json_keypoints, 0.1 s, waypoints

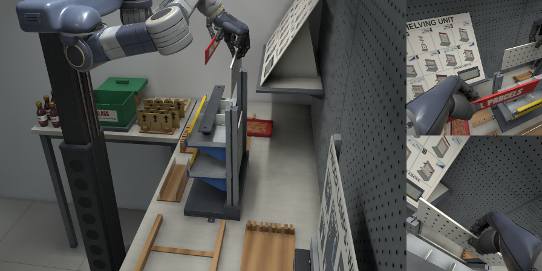R 480 5 501, 2 0 -100, 100 1 2, 0, tips 15 41 124, 24 54 125, 7 54 125, -10 43 56, -22 41 51. L 363 318 461, 0 -47 -88, -100 0 0, 0, tips 15 -39 124, 24 -51 126, 6 -52 125, -10 -43 56, -22 -42 51. Base. Camera 617 -1228 912, -18 85 -50, 98 18 -4
{"right": {"points": [478.2, 5.1, 621.1, 470.2, 5.3, 500.9, 490.2, 5.5, 501.3], "thumb": [15.4, 40.6, 124.2], "index": [24.2, 53.8, 125.1], "middle": [6.8, 53.7, 125.3], "ring": [-10.4, 42.6, 55.8], "little": [-22.1, 41.5, 50.7]}, "left": {"points": [363.5, 375.0, 567.0, 353.3, 318.1, 461.4, 373.3, 318.1, 461.3], "thumb": [15.0, -38.5, 124.1], "index": [23.9, -51.5, 125.8], "middle": [6.4, -51.8, 125.1], "ring": [-9.9, -42.5, 56.0], "little": [-21.9, -42.0, 51.1]}, "base": [0.0, 0.0, 0.000]}

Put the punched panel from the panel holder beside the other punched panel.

{"right": {"points": [455.6, 8.8, 604.2, 463.3, 6.2, 484.0, 483.1, 6.5, 487.0], "thumb": [23.0, 84.6, 95.1], "index": [17.9, 30.9, 112.6], "middle": [3.4, 28.8, 108.3], "ring": [-10.7, 42.9, 55.6], "little": [-21.7, 41.4, 50.5]}, "left": {"points": [363.5, 374.6, 567.4, 353.1, 317.9, 461.7, 373.1, 317.8, 461.6], "thumb": [22.9, -83.6, 96.0], "index": [15.7, -23.6, 109.7], "middle": [4.3, -29.5, 110.8], "ring": [-10.1, -42.4, 56.1], "little": [-21.3, -41.0, 51.7]}, "base": [0.6, 0.0, 0.000]}
